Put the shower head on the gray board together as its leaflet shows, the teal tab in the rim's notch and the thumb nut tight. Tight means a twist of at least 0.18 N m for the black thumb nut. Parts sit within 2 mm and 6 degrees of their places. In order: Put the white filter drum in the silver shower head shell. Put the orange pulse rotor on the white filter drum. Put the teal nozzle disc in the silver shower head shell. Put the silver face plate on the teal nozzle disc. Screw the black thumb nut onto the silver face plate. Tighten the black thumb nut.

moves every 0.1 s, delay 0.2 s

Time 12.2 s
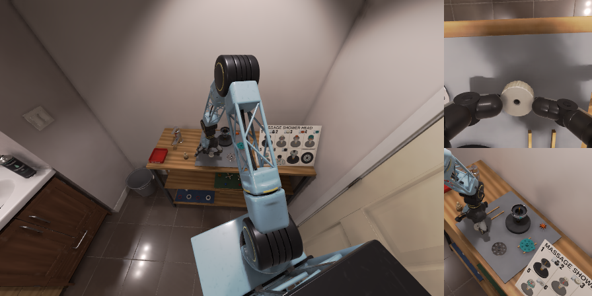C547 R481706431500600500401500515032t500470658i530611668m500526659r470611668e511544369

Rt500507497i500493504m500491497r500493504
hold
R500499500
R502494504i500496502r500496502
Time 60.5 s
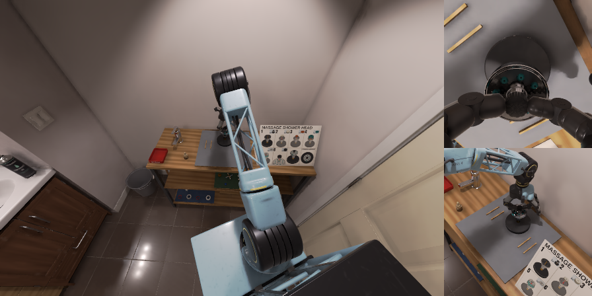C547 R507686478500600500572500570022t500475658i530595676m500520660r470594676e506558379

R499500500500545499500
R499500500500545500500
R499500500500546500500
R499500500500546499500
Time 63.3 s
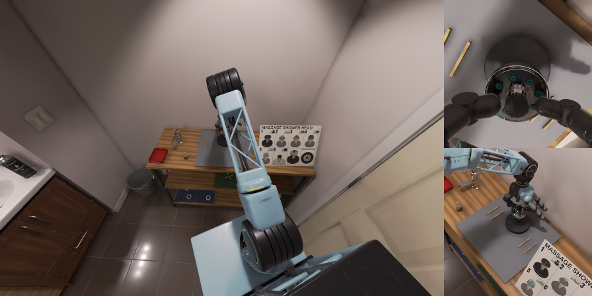C547 R507686478500600500583500555037t500469657i530623658m500529660r470624657e504559378

R500500501500453500500
R499500499500452501500
R499499499500452501500
R500499500500453501500
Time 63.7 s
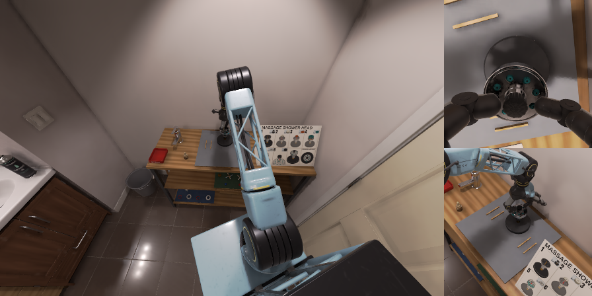C547 R507686479501600500526500596037t500469657i530623658m500529660r470624657e511557380

R499500500500453500500
R499500500500453500500
R499500499500452501500
R500500499500452501500
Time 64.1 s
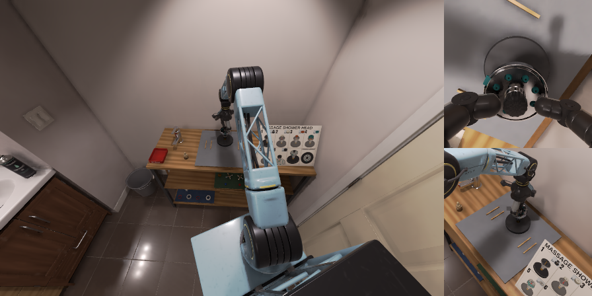C547 R507685478500600500456500590037t500469657i530623658m500529660r470624657e520556381

R501500499500453500500
R500500500500453500500t500501500i500501499m500499500
R500500499500453500500
R501500499500453500500t500503499i500499500m500495498r500498502
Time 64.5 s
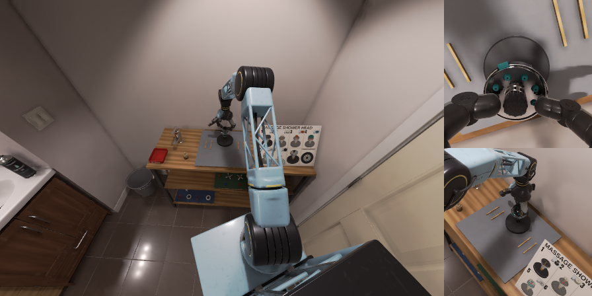C547 R507686478500600500407500538037t500469657i530623658m500529660r470624657e528557382

R500500499500452501500t500503500i500502498m500497500r500500499
R500500499499452501500i500502498m500496499r500499501
R501500499500453500500t500501501i500505496m500500501r500501499
R500500500500454500500t500501500i500503497m500498500r500502498
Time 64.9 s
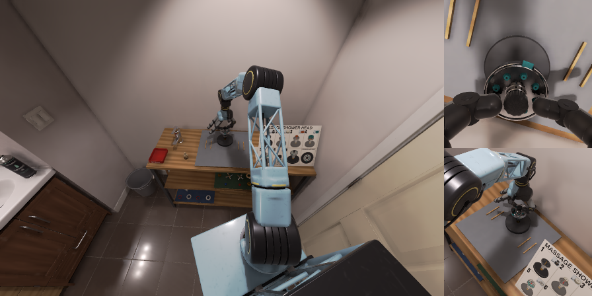C547 R507685478500600500403500476033t500470657i530621661m500527659r470624658e537558383

R500500499500455500500t500500501i500504497m500500501r500503498
R501500500500455501500t500503500m500496500
R501500500500454501500t500505500m500496500
R501500500500465500500t500505500m500495500
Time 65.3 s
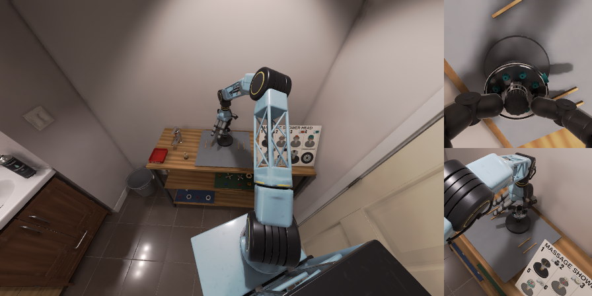C547 R507685478501600500449500414030t500472658i530624658m500525659r470623659e544561384

R500500500500484500500t500501500m500501500
R499500500500507500500t500501499i500499500m500496498r500499501
R499500500500529500500t500503498i500496503m500492496r500494505
R498500500500542500500t500506497i500493506m500488495r500493506
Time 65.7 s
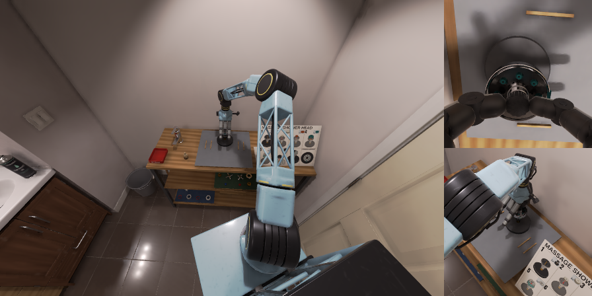C547 R507685478500600500496500400024t500475658i530624658m500523660r470624657e550563385

R499500500500546500500i500493505r500492506
R499500500500546500500t500507497i500494504m500489495r500492506
R499500500500546500500i500495504r500492506
R499499500500546499500i500492505r500492505
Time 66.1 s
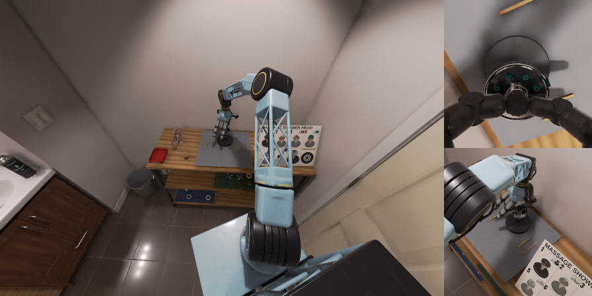C547 R507686478500600500453500412023t500475657i530616665m500521659r470619661e544561384

R499499501500546499500i500492505r500492505
R499500501500546500500i500495503r500492505
R499500501500547500500i500495503r500492505
R499500501500547499500i500496502r500492504
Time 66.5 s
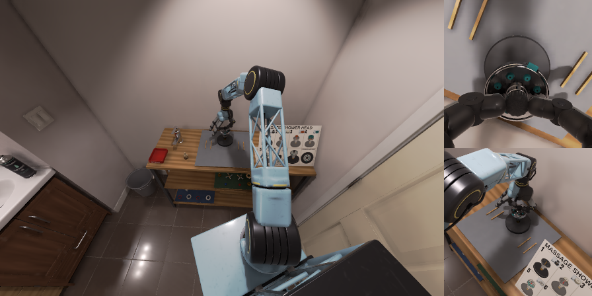C547 R507686478500600500404500471022t500475658i530606671m500521659r470608669e536558383

R499500501500548499500r500492504
R499500501500548500500
R499500501500547500500i500497501m500490496r500496502
R500500501500547499500
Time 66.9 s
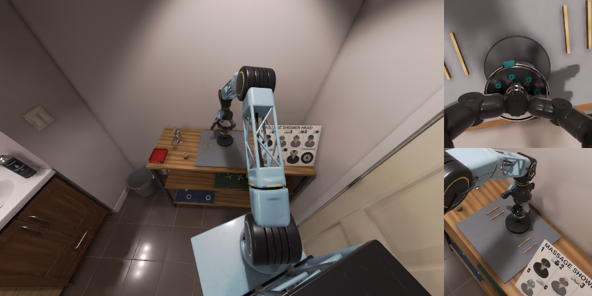C547 R507686478500600500409500541022t500475658i530601674m500520659r470599674e528557382

R499500501500548499500i500497501
R499500501500548500500i500496501
R500500501500548500500
R500500501500547500500
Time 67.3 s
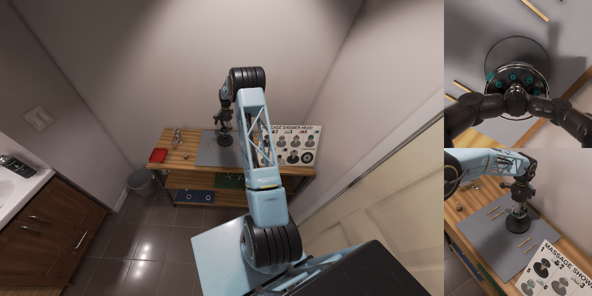C547 R507686478500600500459500591022t500474658i530598675m500520659r470595676e519556381

R500500501500547499500
R500500500500548499500
R500500500500548499500
R500500500500548500500
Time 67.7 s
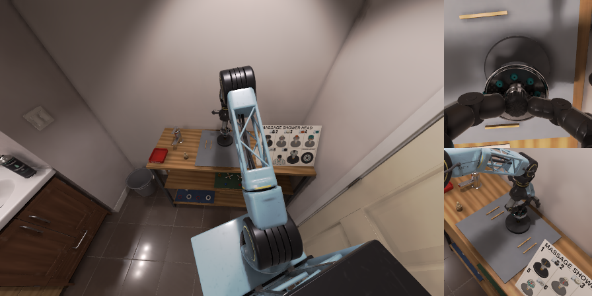C547 R507686478500600500529500596022t500474658i530594676m500520659r470595676e511557380

R500500500500547500500
R500500500500546500500
R500501500500546499500
R500500500499546499500
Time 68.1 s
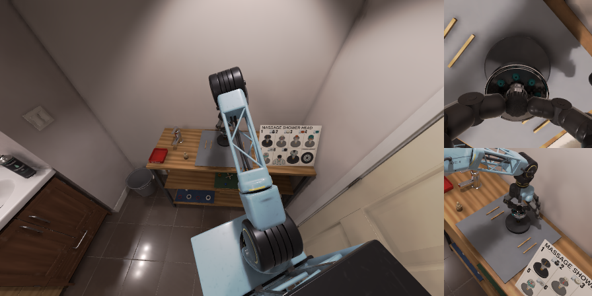C547 R507686478500600500585500553022t500475658i530594676m500520659r470595676e503558378

R500500500499546499500
R500501500500546500500
R500500499500545499500
R500500499500545499500t500505498m500492497
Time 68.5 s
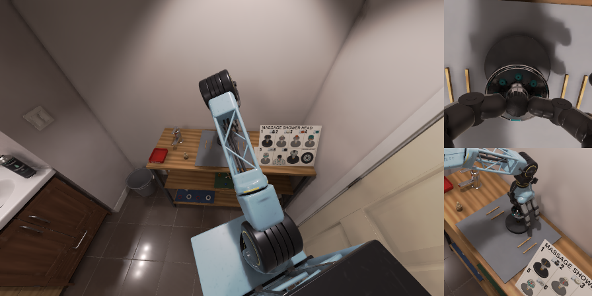C547 R508686478500600500600500495022t500475658i530594676m500520660r470595676e496561377

R499501500500546499500t500502499m500497499
R499500499500546500500t500499500m500500501
R500501499500534500500m500500499
R500501500500515500500t500499500m500500499
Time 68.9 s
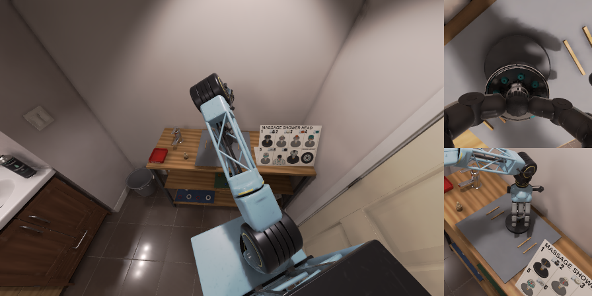C547 R507686478500600500567500426023t500475658i530594676m500521660r470595676e488564376

Rt500499500m500501499
Rt500497500i500502499m500503500r500502499
Rt500494500m500505500
Rt500495500
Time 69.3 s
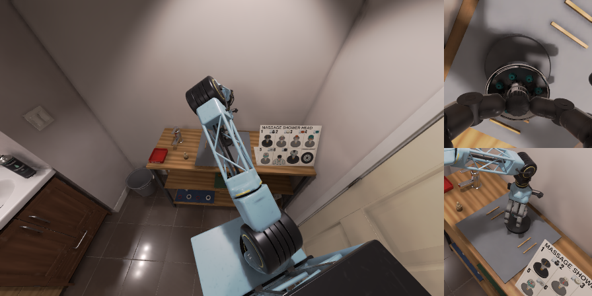C547 R507686478500600500542500409026t500474658i530594676m500523660r470595676e486566376

Rt500498500i500512494r500512493
R500500499500491500500i500516491r500519489e499500500
R501499500500473500500t500499500i500521488m500502500r500520488
R501499500500459500500i500517489r500516489
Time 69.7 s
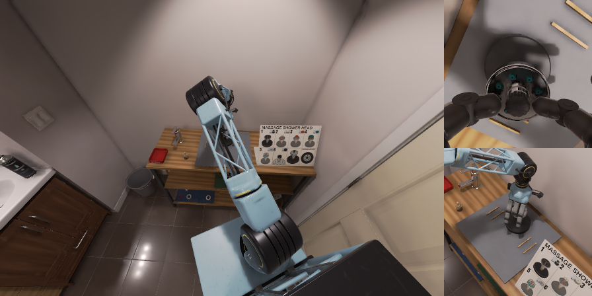C547 R507686478500600500542500409035t500469657i530598674m500527660r470599674e486566376

R501499501500455500500i500511491r500510492
R500500500500455500500i500506495r500507494
R500500500500454500500i500504496
R501499500500454501500
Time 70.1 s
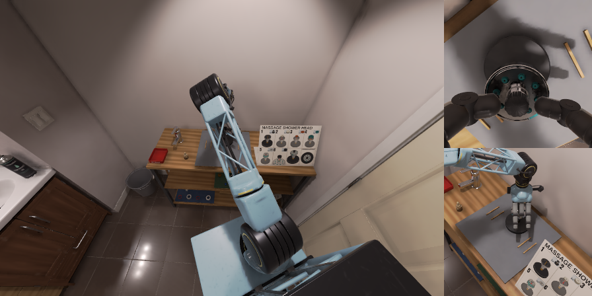C547 R507686478500600500582500443037t500469657i530621661m500529660r470620660e490564376

R501499501500455501500
R500500501500455500500
R499500501500454500500i500503497
R500499501500454501500
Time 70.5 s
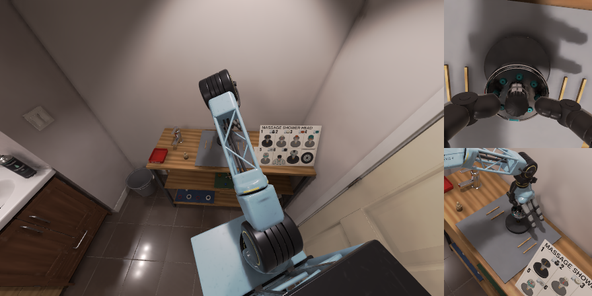C547 R508686478500600500600500500038t500468657i530621660m500529660r470624657e498560377

R500499501500453501500
R500500500500453500500i500503497
R499500500500453500500
R499500500499452500500i500503497
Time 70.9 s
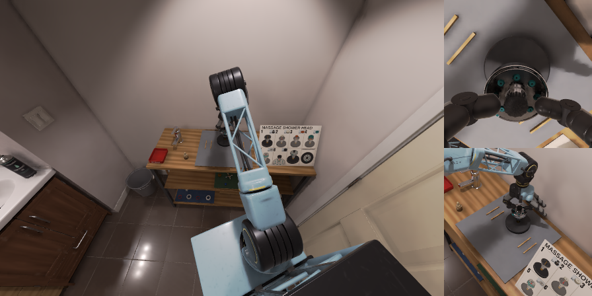C547 R507686478500600500571500571038t500468657i530620662m500529660r470624657e506558379

R500500500499452501500i500506495
R499500500500453501500
R500499500500453501500i500505496
R499499500500453500500i500503497
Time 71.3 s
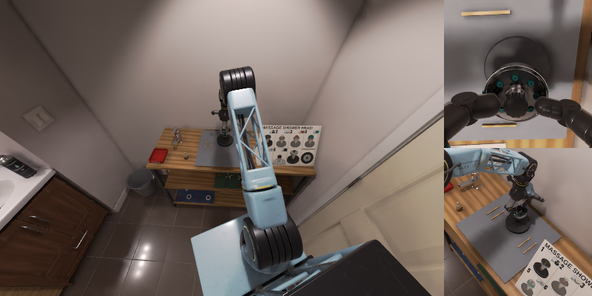C547 R507686478500600500506500600038t500468657i530619662m500529660r470624657e514557380

R500500500500453500500
R499500499500452501500
R500500499500452501500
R500500499500453500500
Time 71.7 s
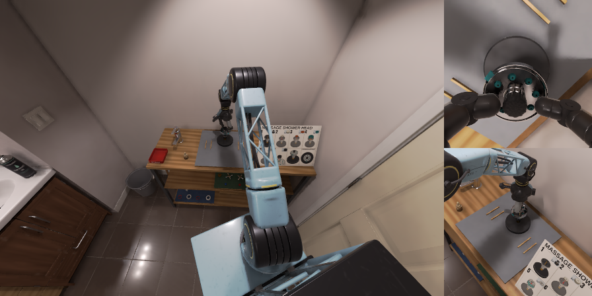C547 R507686478500600500439500579038t500468657i530624658m500529660r470624657e522557381

R500500499500453500500t500502500m500498500
R500500499500453500500t500501500m500499499
R501500499500453501500m500499500
R500500499500452501500
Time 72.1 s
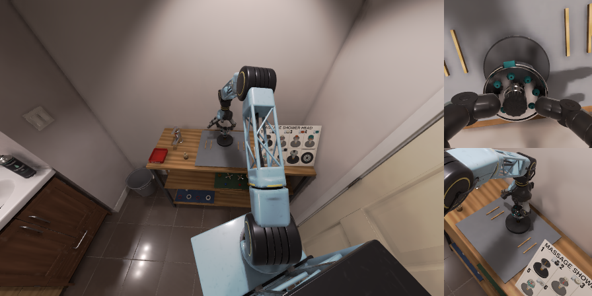C547 R507686478500600500402500519037t500468657i530625657m500529660r470624657e530557382

R500500499500452500500t500502500i500498502m500496499r500498502
R500500499500453500500t500505499i500493506m500491497r500493506
R500500500500454500500t500500501i500501500m500499500r500501499
R501500500500455500500t500503500i500502498m500500501
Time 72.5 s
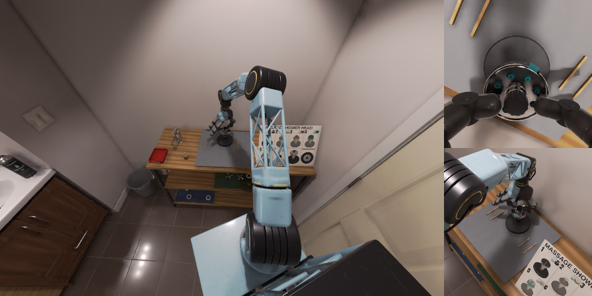C547 R507686478500600500414500449035t500469657i530624657m500528660r470624657e539559383

R501500500500455501500t500505501m500498502r500504496
R501500500499455501500t500509500
R501500500500466500500t500504500m500496500
R500500499500485500500t500500499m500498499
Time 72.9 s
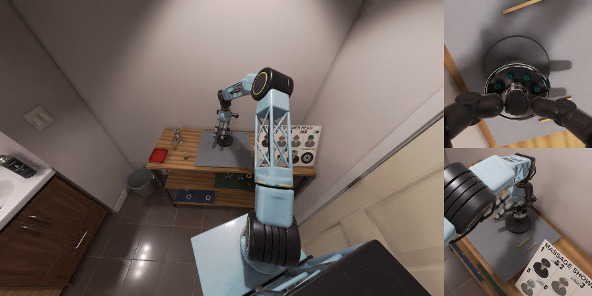C547 R507686478500600500466500406028t500472658i530624657m500524660r470624657e547562384

R499500499500509500500t500501498i500496503m500493497r500497503
R499501500500531500500t500505497i500493506m500490495r500494505
R498500500500543500500t500507497i500492506m500489495r500493506
R499499500500546500500t500507497i500492506m500489495r500492506
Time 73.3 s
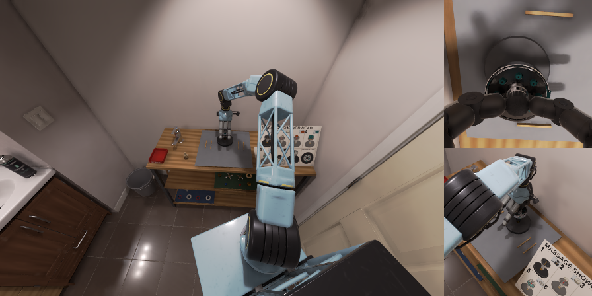C547 R507686478500600500490500400024t500474658i530623658m500522660r470624657e549563385

R499500500500546500500i500492506r500492506
R499500500500547499500i500492505r500492506
R499499500500548499500i500492505r500492505
R499499501500548499500i500492505r500492505
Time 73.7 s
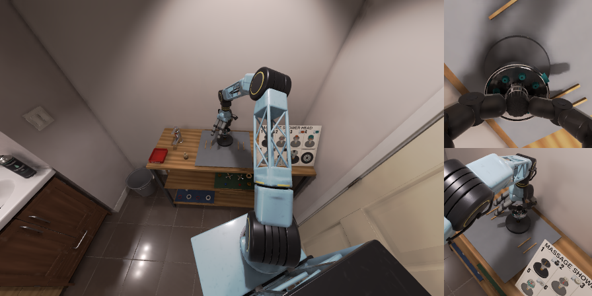C547 R507686478500600500437500422022t500475657i530615664m500521659r470616663e542560384

R499500501500547500500i500492505r500492505
R499500501500547500500i500492504r500492505
R499499501500548500500i500491504m500490496r500492504
R499499501500548499500i500493504r500492504
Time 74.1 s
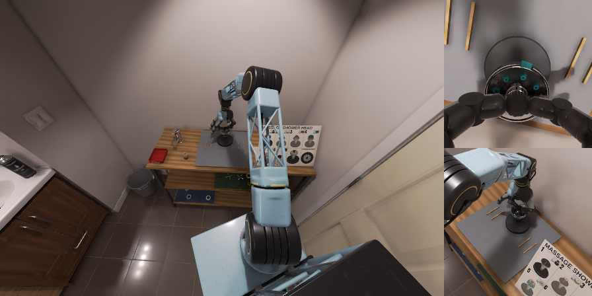C547 R507686478500600500401500483022t500475657i530606671m500520659r470607670e533558383

R499500501500547499500
R500500501500547500500
R500500501500548500500
R500500501500548499500
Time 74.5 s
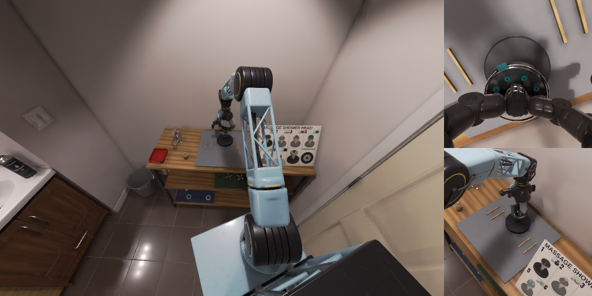C547 R507686478500600500420500559022t500475657i530596676m500520659r470597675e525557382

R500500501500547499500
R500500501500547500500
R500500501500548500500
R500500501500548499500
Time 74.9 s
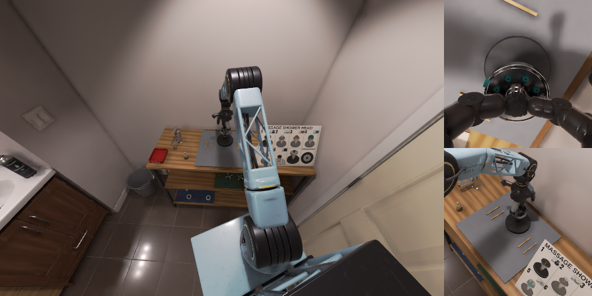C547 R507686478500600500479500598022t500475657i530595677m500520659r470595676e517557380

R500500500500548499500
R500500500500548500500
R500500500500548500500
R500500500499547499500
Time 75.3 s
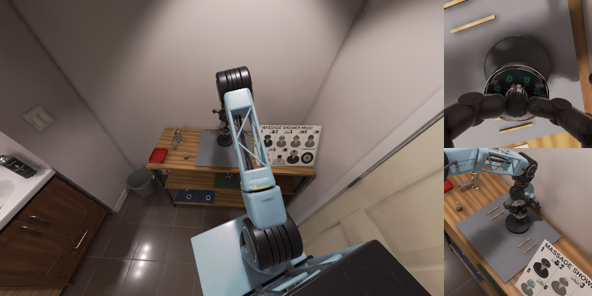C547 R507686478500600500549500587022t500475657i530595677m500520659r470595676e509558379

R500500500499546499500
R500500500500546499500
R500500499500546500500
R500500499500545500500
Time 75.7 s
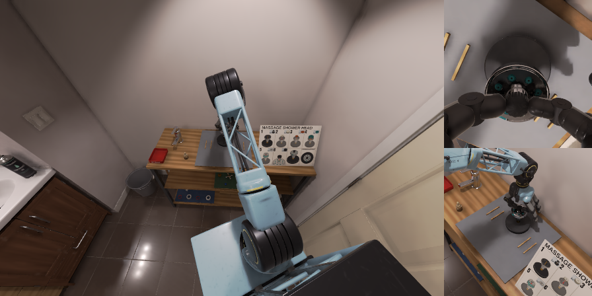C547 R507686478500600500594500534022t500475657i530595677m500520660r470595676e501560378

R500500500500545499500
R500500500500546499500
R500500499500546499500t500505498m500493497
R500500499500546500500t500501500m500498500
